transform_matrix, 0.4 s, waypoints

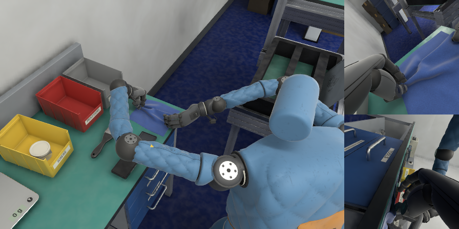R 530 312 25, 63 66 -40, -68 72 13, 24, tips 17 33 124, 26 77 125, 6 69 126, -15 72 122. L 650 426 16, 1 -1 -100, -69 73 -1, 0, tips 16 -42 122, 24 -55 125, 6 -54 124, -13 -50 121. Camera -278 590 978, 64 -23 -73, -30 -95 3
right matrix: -0.376 -0.678 0.631 0.530 -0.191 0.723 0.664 0.312 -0.907 0.129 -0.401 0.025; gripper: 0.024; thumb: 0.017 0.033 0.124; index: 0.026 0.077 0.125; middle: 0.006 0.069 0.126; ring: -0.015 0.072 0.122
left matrix: -0.726 -0.688 0.007 0.650 -0.688 0.726 -0.007 0.426 -0.001 -0.010 -1.000 0.016; gripper: 0.000; thumb: 0.016 -0.042 0.122; index: 0.024 -0.055 0.125; middle: 0.006 -0.054 0.124; ring: -0.013 -0.050 0.121

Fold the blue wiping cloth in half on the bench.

right matrix: -0.354 -0.678 0.644 0.529 -0.222 0.730 0.646 0.314 -0.908 0.086 -0.409 0.023; gripper: 0.055; thumb: 0.016 0.011 0.124; index: 0.027 0.083 0.125; middle: 0.006 0.082 0.125; ring: -0.016 0.083 0.121
left matrix: -0.725 -0.688 0.007 0.650 -0.688 0.725 -0.004 0.427 -0.002 -0.008 -1.000 0.015; thumb: 0.020 -0.061 0.113; index: 0.023 -0.040 0.118; middle: 0.006 -0.049 0.121
